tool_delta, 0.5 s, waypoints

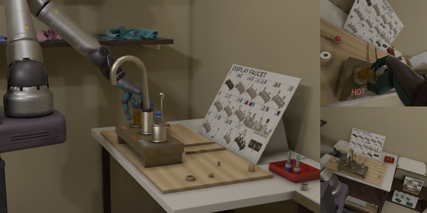R -76 359 1588, 4 99 -12, 100 -5 -6, 40, tips 15 19 124, 24 74 125, 6 75 126, -10 40 66, -21 38 58. Base. Camera 479, 0 20 98, 100 0 0

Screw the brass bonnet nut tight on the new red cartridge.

R548510495500499500501t501500500i500500500m500500500r500500500l500501501 B500500500
